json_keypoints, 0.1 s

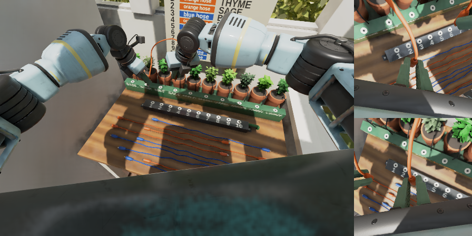R 615 -69 231, 37 19 -91, 23 -97 -10, 13. L 620 53 210, 11 -38 -92, -84 -53 12, 13. Base. Camera 103 -9 622, 59 -7 -80, -12 -99 0
{"right": {"points": [570.7, -91.7, 340.5, 610.9, -53.5, 232.8, 618.5, -85.0, 229.4]}, "left": {"points": [606.0, 99.0, 320.4, 606.0, 44.6, 212.2, 633.3, 62.0, 208.4]}, "base": [0.0, 0.0, 0.000]}

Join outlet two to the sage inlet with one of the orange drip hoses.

{"right": {"points": [600.0, -94.7, 302.2, 659.5, -62.4, 202.6, 662.5, -82.0, 200.0]}, "left": {"points": [603.1, 88.1, 265.1, 624.0, 23.8, 165.5, 640.2, 35.5, 163.3]}}
